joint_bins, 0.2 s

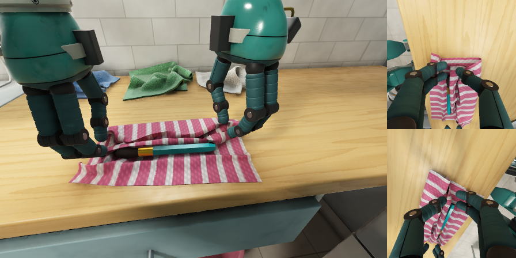R joints 78 51 -67 115 83 -90 -122, 392 -114 927, 2 0 -100, -93 -36 -2, 17, tips 0 -18 145, 12 16 146, -12 16 147. L joints 104 48 -100 110 -83 64 74, 398 84 915, 1 -1 -100, 99 -12 1, 16, tips 0 17 146, 12 -16 146, -12 -16 146. Torso joints 485. Base. Head -11 35. Camera 195 -17 1059, 80 -16 -57, -19 -98 0

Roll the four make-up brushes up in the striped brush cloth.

126 127 126 128 124 130 122 35 128 128 128 128 128 128 128 128 128 126 127 127 127 126 127 128 32 128 128 128 128 128 128 128 128 128 128 128 128 128 128 128
